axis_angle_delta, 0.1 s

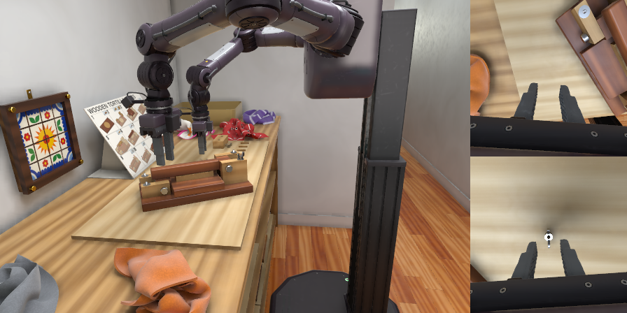R 522 -114 889, 0 0 -100, 7 -100 0, 32. L 494 333 1010, 0 -1 -100, -23 -97 1, 31. Base. Camera 176 1091 1279, 17 -93 -32, -99 -16 -4

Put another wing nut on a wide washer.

right position: 0.0 0.0 -1.7; rotation: -0.03 0.02 -1.00 2.0
left position: 0.0 0.0 0.0
base: 0.0 0.0 0.0
